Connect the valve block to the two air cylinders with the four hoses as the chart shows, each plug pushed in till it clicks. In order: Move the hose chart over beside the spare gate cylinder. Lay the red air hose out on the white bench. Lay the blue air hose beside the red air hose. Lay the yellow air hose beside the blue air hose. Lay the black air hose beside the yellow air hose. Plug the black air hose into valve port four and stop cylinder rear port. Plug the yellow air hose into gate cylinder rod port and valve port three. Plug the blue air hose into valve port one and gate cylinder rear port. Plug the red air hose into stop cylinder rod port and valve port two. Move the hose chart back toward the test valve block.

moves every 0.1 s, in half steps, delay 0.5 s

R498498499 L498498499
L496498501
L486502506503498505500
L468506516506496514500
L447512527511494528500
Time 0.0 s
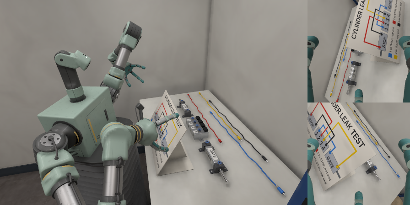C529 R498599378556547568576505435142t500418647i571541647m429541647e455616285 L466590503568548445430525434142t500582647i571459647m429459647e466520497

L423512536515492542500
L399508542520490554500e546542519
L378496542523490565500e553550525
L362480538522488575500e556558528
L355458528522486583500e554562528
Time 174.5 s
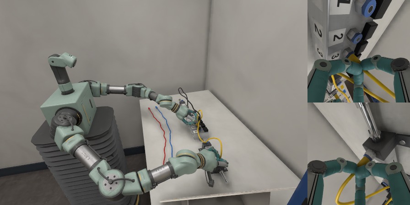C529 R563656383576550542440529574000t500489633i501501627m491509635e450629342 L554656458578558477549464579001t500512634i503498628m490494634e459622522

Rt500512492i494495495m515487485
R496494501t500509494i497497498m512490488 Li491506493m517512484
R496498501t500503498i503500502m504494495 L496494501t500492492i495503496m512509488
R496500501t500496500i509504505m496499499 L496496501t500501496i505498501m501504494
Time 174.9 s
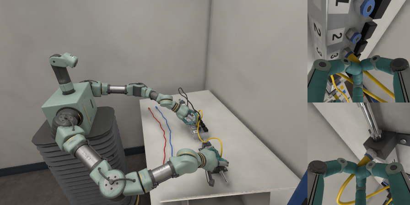C529 R563655383575551542440529574000t500490633i501502627m493509634e450629341 L554655458578559478550465579001t500510634i503498628m491493635e459621523

Rt500488501i517508505m489503499 L496498501t500507499i511494503m494499497
Ri516509505 Lt500508500i511494504m493498498
Rt500492500i514508503m490502499 Lt500508500i509495503m492497500
Ri507504501m495500499 Lt500503500m496498501
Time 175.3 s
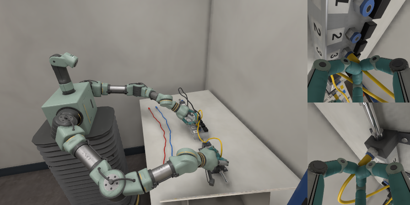C529 R564654383575551542440529574000t500490633i501502627m493509634e450628341 L554655458578559477550465579001t500510634i503497629m491492635e459621523

Ri502501500
Lt500499500
hold
hold
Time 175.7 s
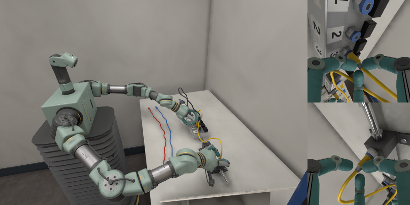C529 R563655383576551541440529574022t500479633i515509632m484511633e450628341 L554655457578558477550465579015t500517633i513493632m487492632e459621523

R478492495 L469490506
R459488489 L440484511502502502500t500504500i503498500m497498500e495488540
R436482478496498501500 L409476517509508509500e495464558
R425478474487492504500 L394472523520514521500i503498500
R421478474474482513500 L395474533528520530500
R426478477459472521500 L403478546535526539500
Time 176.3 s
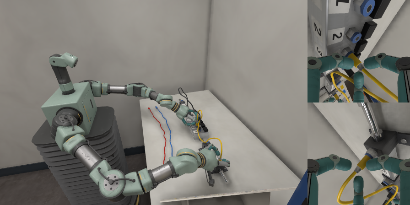C529 R563655383575551542440529574028t500478633i519511632m481511632e450629341 L554655458578559477550465579020t500518633i516491632m484491633e459621523

R431480487448466528500 L419486566539528541500
R434482500444462531500 L429488584541530543500
R433486518442462531500 L435492597541530543500
R433488532442462531500 L439492603539528543500
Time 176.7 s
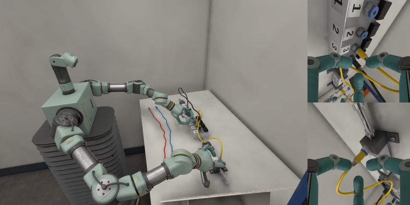C529 R556653381575552541439530573028t500478633i519511632m481511632e444627335 L544653459575562477553464577027t500522633i518490632m481489633e458617531

R434490544442462531500 L440494605539528543500
R435492548442462531500 L442494606539528543500
R435494550442462531500 L442496606539528543500
R435496554442462531500 L442496606539528541500
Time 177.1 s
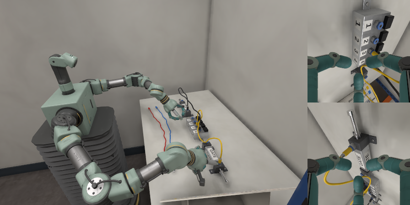C529 R545651378561570537425537555028t500478633i519511632m481511632e443618331 L530651468558579482570462561028t500522633i519489632m481489633e457604538

R435496554442462531500 L440496605539528541500
R435494554442462531500 L440496605539530541500
R435494554442462531500 L440496605541528541500
R435496554442462531500 L442498606541528541500
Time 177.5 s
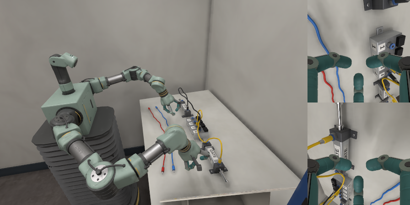C529 R535651383542588523411536526028t500478633i519511632m481511632e448609335 L520651484537593493585469542028t500522633i519489632m481489633e454594543

R435498554442462531500 L443498604541528541500
R437500553442462529500 L443500604539528541500
R444508545442464529500 L443502600539528543500
R453518534442464529500 L446510594539528541500
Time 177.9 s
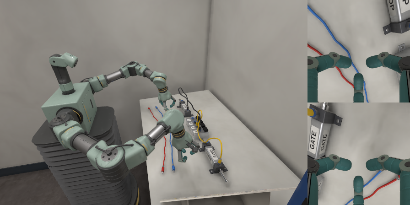C529 R525651390525597502403525497028t500478633i519511632m481511632e456599343 L511651500516598509596482523028t500522633i519489632m481489633e452585546

R467532518444464529500 L456526577539528541500
R481544504448468526500 L466542560536524537500
R491548493463476520500 L477552539525518525500
R497544490 L485552526514510514500
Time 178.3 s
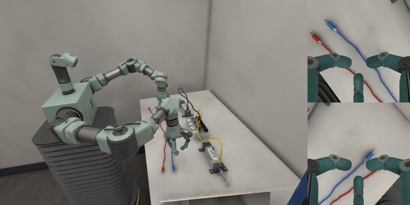C529 R513651398510595472405501470028t500478633i519511632m481511632e466588361 L501651519495595532600504504028t500522633i519489632m481489633e450578545

R497530492 L490538515
hold
hold
hold
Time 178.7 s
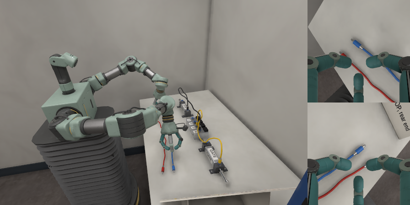C529 R508655401505586449412479457028t500478633i519511632m481511632e470585373 L494654531483585549597523494028t500522633i519489632m481489633e452577541

L498498500
hold
hold
hold
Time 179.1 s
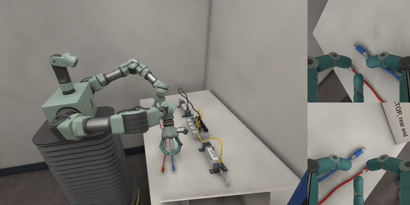C529 R508661399504581441416471454028t500478633i519511632m481511632e472587377 L493661534480581555595530491028t500522633i519489632m481489633e453581540

R498498498
L498498498
hold
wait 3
R498518486498504500500 L495516511500498500500
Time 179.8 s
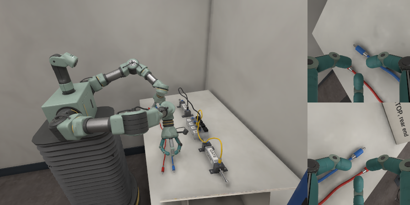C529 R508661399504581441416471454028t500478633i519511632m481511632e472588377 L492661534480581555595529491028t500522633i519489632m481489633e453581540

R498538471498510500500 L491536523502496500500
R499558462498512500500 L488556533502494500500
R501566462500512500500 L488566533502494500500
R500560470500508500500 L489560525500496500500
R499550480 L492550517
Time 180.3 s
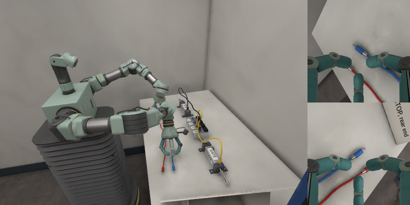C529 R508661399504581441416471454028t500478633i519511632m481511632e472588377 L493661534480581555595529491028t500522633i519489632m481489633e454581540

R497530490 L495530509
R497516496 L495516505
Rt500504500i497498500m503498500 Lt500496501i497502500m504503500
Rt500505500i496498500 Lt500495501i496502500
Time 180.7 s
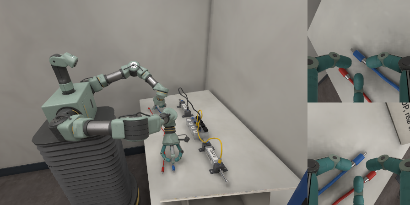C529 R509670394500580441414470459028t500478633i519511632m481511632e472593375 L491670539478580555595530494028t500522633i519489632m481489633e454586542

Ri496498500m503498501 Lm504503500
Rt500504501i496498500m503497501 Lt500496500i496502500m504503500
Rt500503501i496498500m503497501 Lt500497500i496502500m504503500
Ri496497500m503496500 Lt500497500i496503500m504503500
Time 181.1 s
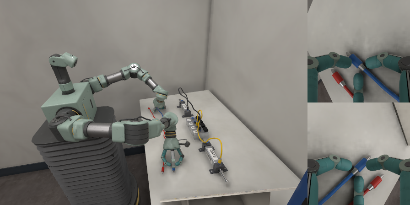C529 R509674392500581441413471461027t500479632i519511632m481511632e472597374 L491674540479581555596528495027t500521632i519489632m481489633e454590543

Rt500504500i496497500m503496500 Lt500497501i496503500m504503500
Rt500504500i501500500m503496500 Lt500496501i500500501m504503500
Rt500504500m504497500 Lt500501500m504503500
Rt500501499i498499499m501498499 Lt500498498i496502498m503503497
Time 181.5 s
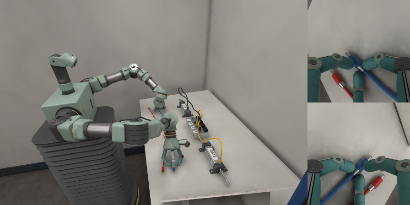C529 R509674392500581441413471460016t500485632i514508632m486510633e472597374 L491674540479581555596528494015t500515632i514492633m487492632e454590544

Rt500502498i494497497m504496497 Li494504496m504504495
Rm503496496 Lt500496498i494504497m505504496
R496502498 L498502502i494504497m505504496
R496496498 L498496500i494503498m506504496
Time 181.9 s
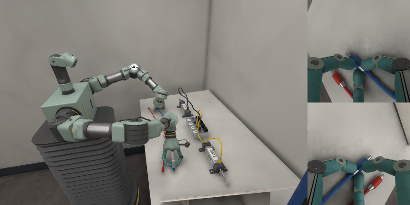C529 R508674392500581441413471460011t500488633i513507632m489507633e472597374 L491674540479581555596529495010t500512633i513492633m490493633e454590543

R498488500 L498488500i496502499m505504496
R498478504t500503498i498499500 L499478496
R497466510 L499466492
R496454518t500504497m504496496 L502456484t500496497m506505495
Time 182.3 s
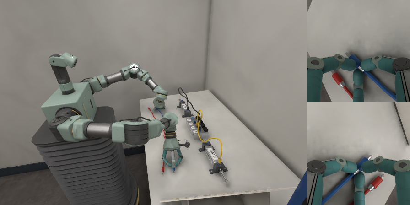C529 R508674392500581441413471460010t500488632i512507631m490507633e472597374 L491674540479581555596529495009t500513632i512493631m490493633e454590543

R495450522i499499500m505496496 L504450480i497501499m507505494
R498460518t500505497i498498500m506495496 L504462482t500495496m508506494
R498476512t500506496i497498499m507494495 Lt500494496i496502498m508506493
L499490494
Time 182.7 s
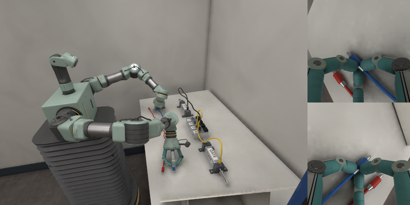C529 R509673392499580441413470461008t500488633i510506630m489507632e472597374 L491673540478581555595530495007t500512633i510495630m490493633e454590543

hold
Li498501500m508507493
Rm507494494
R498496500502502498500m508493493 L500494498498500498500t500493495m509508492
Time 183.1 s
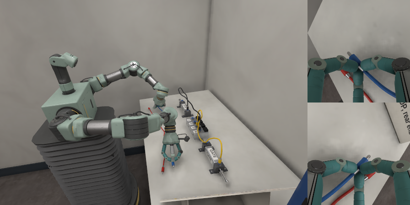C529 R508667395500580441413470460008t500488632i510506631m489507632e472592376 L492667537478581555595530495007t500512632i509495630m490493633e454585541

R506484503513506494500t500507495i498498499m508493492 L510482487491494491500t500493496i495503498m510506493
R515470506524514489500 L521468474480488481500i495503497
R525458509534518484500t500507496i494497497m509494494 L531454464473484474500
R529450512541522481500 L536448458468482470500
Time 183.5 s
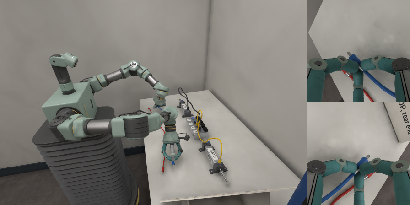C529 R509666395499580441413470461007t500488632i509505630m490507633e472591376 L492666537478581555595530495006t500512633i508495629m490494633e454584541

R529450512543522479500 L536446454466480469500t500493495i497502499m510508492
R529450512543522479500 L538448454466480469500
R529450510541522479500t500508495i496497498m509494493 L538448454466480469500
R529450510541522481500 L538448454466480467500
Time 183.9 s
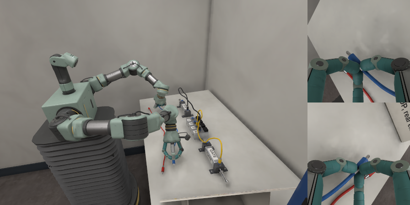C529 R510664396500584446411476462007t500488632i509505630m490507632e471591374 L494664535481584550597524496003t500511633i505497628m491493633e453584542

R531450510543522481500 L538448454466482467500
R529450512543522479500i497498499m510493492 L536448454466480467500
R531452512543522479500 L538452454466482469500
R531456512543522479500 L538458452466480469500
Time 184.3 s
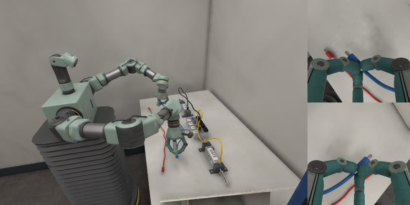C529 R515657398504594466405493470003t500489633i505503628m490507633e468590366 L500656527491594533600508503002t500511633i505497628m491493634e450581547

R534464514543522479500 L541468449466482467500
R536470515543522479500 L543476447466480467500
R540478517541522479500 L545484445466480467500
R544484520541522479500 L545490443466480469500
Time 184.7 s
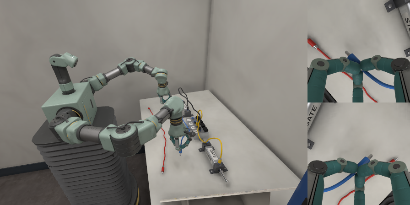C529 R520650401511598487402509481003t500489633i505503628m490507633e465591358 L507649520505599515599493514002t500511633i505497628m491493634e448581552

R546490520543522481500 L548494442466480467500
R548494520543522479500 L548496442466480467500
R548496520543522479500 L548496440464482467500
R546496522543522479500 L546496439464482467500
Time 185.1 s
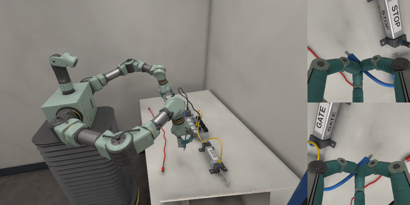C529 R527644404523597509403524499003t500489633i505503628m491507633e461597351 L515644510523597497594479528002t500511633i505497628m491493634e446585556

R546496522543522479500 L548496440466482467500
R548496522543522479500 L546496439466480467500t500492495i496502499
R548498522543522479500e495570505 L548496440466480467500i497502499
R546500522541522479500t500508494i496497498m510492491 L548498442466480467500
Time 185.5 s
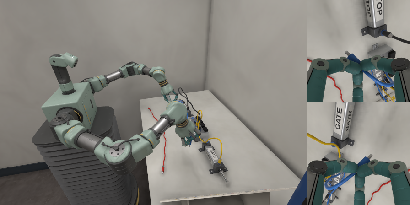C529 R534644407533591525406531514003t500489633i505503628m491507633e460602349 L523644502538591485587471540002t500511633i505497628m491493634e447590557

R544506522541522479500t500508495i497498499m510492492 L549502446466482467500i497502499
R544510522541522479500 L550506452466482469500i496502498m511508491
R546516520534518482500 L555516461471486474500i497502499m510508492
R546522520524512487500 L560522471480488481500t500491494i495502498m512509490
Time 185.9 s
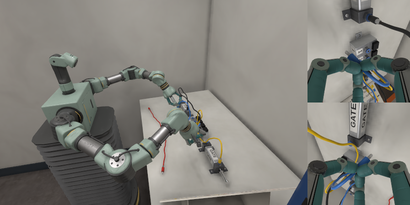C529 R542643411546579540412535532003t500489633i505503628m491507634e459611347 L531643492554580474576466555002t500511633i505497628m491493634e448599557

R544522520513506494500 L559526481489494489500t500490493i494503497m513510489
R536520519 L552524488t500492495i496502499m510508492
R523512513502502498500 L533516494m511508491
R511506507
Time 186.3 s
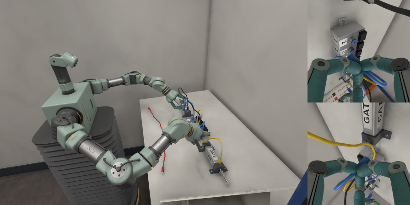C529 R550644414559564549421535550002t500490633i504503628m491508634e457621348 L540643483569564467565465568002t500511633i505497628m492493634e449609554

Li496502498m511509491
L498498502
hold
hold
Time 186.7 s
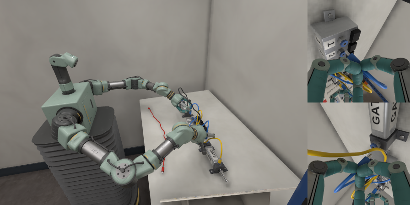C529 R557648417563558552424534556002t500490633i504503628m491508634e459627352 L549647480574558466560466572002t500511633i504498628m492493634e452617548

hold
hold
R496496501
hold
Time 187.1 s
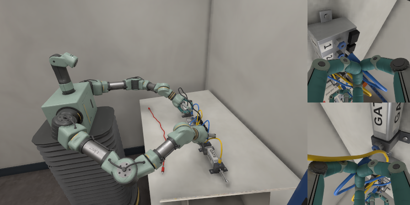C529 R558648417564557551425534556002t500490633i504503628m491508634e459628354 L550648480574557466560466572002t500511634i504498628m492493635e453618546

hold
hold
R498502504496500499500 L498502504498500500500
R498506504492500499500 L498506504496500498500m510508491
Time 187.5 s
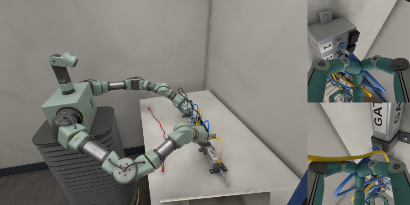C529 R558648418564557551425534556002t500490633i504503628m491508634e459628354 L550648480574557466560466572002t500511634i505498629m492493635e453618546

R499512506490500499500m509492492 L497512506i497502499
R499514506490500499500 L498514504494500497500
R501512510492500499500 L500512500496500498500
R502510512 L503510494
R502508516 L505508489
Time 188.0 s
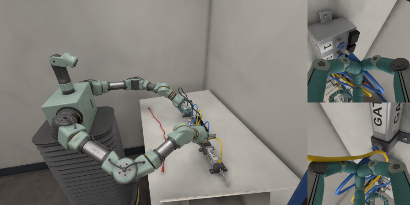C529 R558649417564557551425535556002t500490633i504503628m491508634e459628354 L550648480574557465560466572002t500511634i505498629m492493635e453618546

R502506516 L506508487
R501506510 L503508490
R498508504 L500508498
R496510499 L496508501
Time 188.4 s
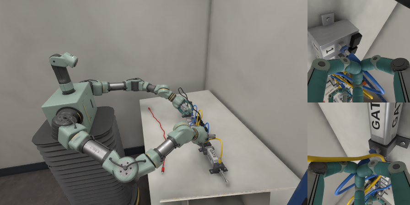C529 R558651418564560548425538554002t500490633i504503628m491508634e460628355 L551651480575556464559467573002t500511634i505498629m492493635e452620546

R496512498i497498499m510492492 L496510503
R496512498t500509494i496497498m511491491 L496510503t500491494i496502498m511509491
Rt500510493i495497497m512491490 Li495502498m512509490
Lt500490493i494503497m513510489
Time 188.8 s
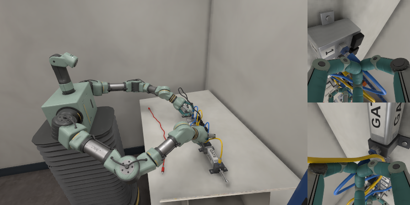C529 R559652420564560548425538554002t500490633i504503628m491508634e461629357 L552652478575555464559467573002t500511634i505498629m492493635e453622544

hold
hold
hold
R498512502t500512491i492495494m515489486 L496514501t500487491i491505494m516511485
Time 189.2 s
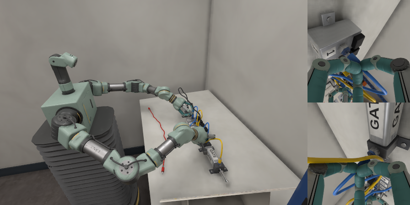C529 R559653420565559548425539554002t500490633i504503628m491507634e461629357 L552653479576555464559466573002t500511634i504498629m492493635e452623544

R498520502t500513491m516489486 L496522501t500487490i491505493m517512484
R498526502i491494494 L496530501t500486490
R496534501 L498532500i491505493
R496538501 L498536500
R498544502 L498542500
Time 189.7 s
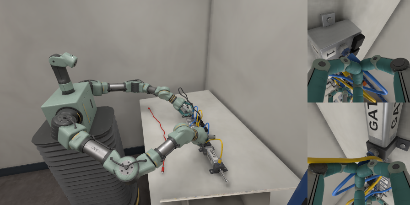C529 R559654420565559548425538554002t500490633i504503628m491507634e461630356 L552653479576555464559466573001t500511634i504498629m492493635e452623544

R498542502
hold
hold
hold
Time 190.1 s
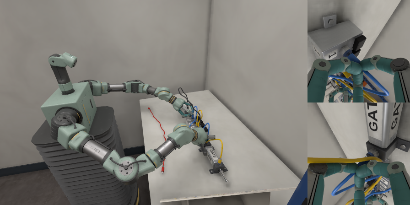C529 R559654420565559548425539554002t500489634i503502628m490507634e460630357 L551654479576554464559466573001t500511634i504498628m491493635e452624544

R500516504 L498516502
R500502504 L498502502
R500492504 L498494502
R498486504 L498488502
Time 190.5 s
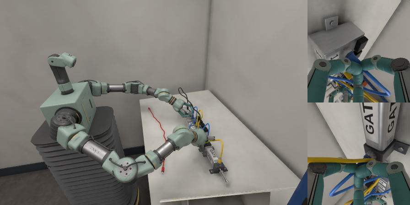C529 R559656419566558548426540554002t500489634i502502628m490506634e460632357 L551656479577553464559465573001t500511634i503498628m491494635e452626544

R498486504
L496488501
Rt500514490m517488485 Lt500490493i495503497m514510488
Lt500489492i494504496
Lt500488491i493505495m515512486
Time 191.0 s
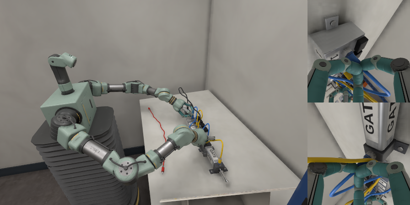C529 R559655419565560548425538554001t500489634i503502628m490507634e460630357 L552656479575555464559466573001t500511634i503498628m491493635e452624544

Ri491494493m517488484 Lt500487490i491505493m517513484
Li490506493
R496492503t500508493i497497497m511491489 L496494501t500493493i496503496m511509488
Rt500497497i507503502m499498495 L496496501t500504498i507496501m498502494
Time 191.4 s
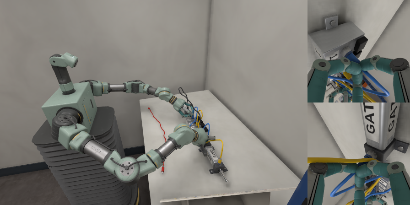C529 R559655419564560548425538554001t500490634i503503628m491507634e460630356 L552655479575556464559467573001t500510634i504498628m492492635e452624544

Rt500489500i515508504m491503498 Lt500511499i514492504m489497497
R498496502t500487501m489504499 Lt500512500i514491504m487496498
Rt500489500i511507503m489505501 Lm488496501
Rt500496499m495502500 Lm495498501
Rm499501500 Lt500501500i502499501
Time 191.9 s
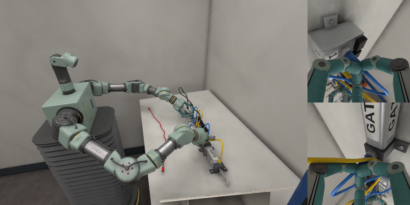C529 R559655419564560548425538554001t500490634i504503628m491508634e460630356 L552655479575555464559467573001t500510633i504498628m493492635e452624544

Rt500501500i501500500
R496496501
L496498501
R484494496 L481494506
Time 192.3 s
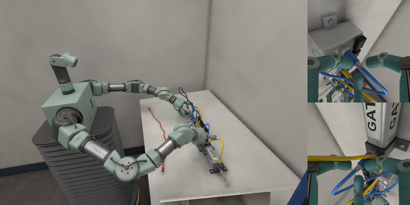C529 R559655420564560548425538554028t500477633i518511632m481511632e460630357 L552655479575555464559467573028t500522633i518489632m480489632e452624544

R466490486 L454490512
R443484473496498503500 L423482521507504505500e477478556
R426478464487494508500 L400474528520512515500
R418474461474488515500 L389470534535522527500
R416474463461480523500 L388474542546530536500
R417478467450476532500 L390482555553534541500
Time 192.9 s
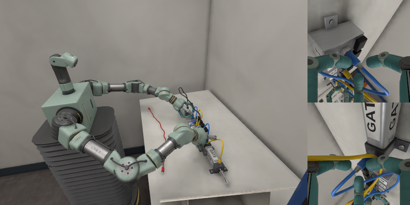C529 R559655420564560548425538554028t500478633i519511632m481511632e460630356 L551655479575555464559467573029t500523633i519489633m481489632e452624545

R415482471443474537500 L395488567555536543500
R410486475441472539500 L396492576557536545500
R406488476439472539500 L397494582557536545500
R404492478439472537500 L397494582557538545500
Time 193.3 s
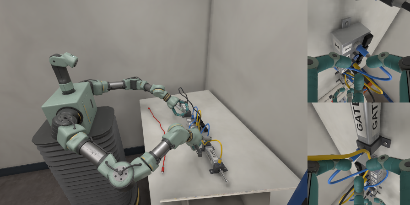C529 R549652415561564546422538550028t500478633i519511632m481511632e456627348 L539652482571562466564464568028t500523633i519489633m481489632e448618554

R404494482439472537500 L397494582557538545500
R404494482441472539500 L397494582557538545500
R403496484441472539500 L397496582559536546500
R406496482439472539500 L397496582559536546500
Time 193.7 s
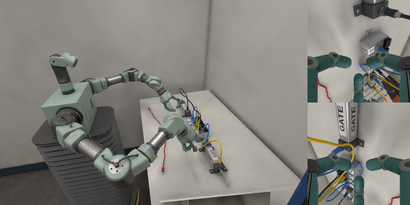C529 R536651410544584532411535529028t500478633i519511632m481511632e457614346 L522651491550583475582464545028t500523633i519489633m481489632e446602559

R403496484439472539500 L397498580559536544500
R407500482439472539500 L399498580559536544500
R413506483439472539500 L401502578557536543500
R430520483439472537500 L412514572557536545500
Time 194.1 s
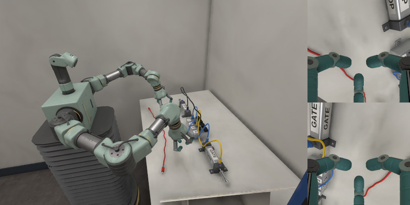C529 R521650406523597508403523506028t500478633i519511632m481511632e460602349 L506651504526596495595475518028t500523633i519489633m481489632e444588560

R450536482441474535500 L430532560557534543500
R470548482452478530500 L454548545548528536500
R484552484469486520500 L474556533531518524500
R492544487 L485548520
